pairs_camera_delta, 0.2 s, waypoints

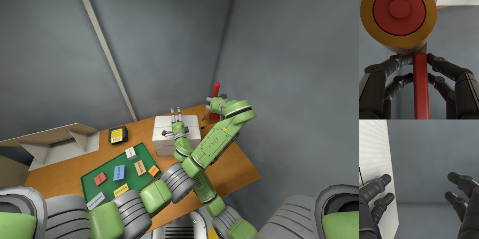R -26 -22 723, -18 -70 70, -1 -71 -71, 89, tips 18 -52 146, 18 53 146, -18 53 147, -18 -53 147. L 173 -92 612, -5 -29 95, -100 0 -5, 15, tips 19 16 147, 18 -15 145, -18 -14 145, -18 16 146. Base. Head 0 48. Camera 809, 0 -67 -74

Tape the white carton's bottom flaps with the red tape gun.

R: position x=+1 y=+7 z=+7 rotation rx=-0.1 ry=+0.1 rz=-0.1 grip=+2 thumb thumb_x=+1 thumb_y=-3 thumb_z=+0 index index_x=+0 index_y=+0 index_z=+0 middle middle_x=+0 middle_y=+0 middle_z=+0 ring ring_x=+0 ring_y=-15 ring_z=-3 | L: position x=-26 y=-5 z=-6 rotation rx=+0.1 ry=+5.2 rz=-5.1 grip=-14 thumb thumb_x=+0 thumb_y=-33 thumb_z=-20 index index_x=+1 index_y=+44 index_z=-29 middle middle_x=+1 middle_y=+41 middle_z=-27 ring ring_x=+1 ring_y=-46 ring_z=-32 | base forward=+0 left=+0 turn_left=+0.0 | head pan=-1.0 tilt=-0.7
